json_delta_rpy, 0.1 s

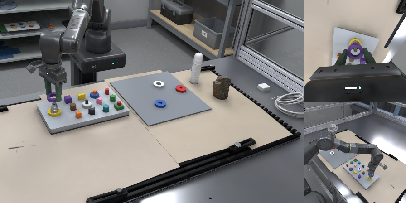R 618 -422 946, 0 0 -100, -94 -34 0, 51. Base. Camera 1816 -758 1732, -70 47 -54, 49 86 10

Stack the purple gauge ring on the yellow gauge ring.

{"arm": {"position": {"x": -0.4, "y": 0.2, "z": -8.4}, "grip": 0.37}}
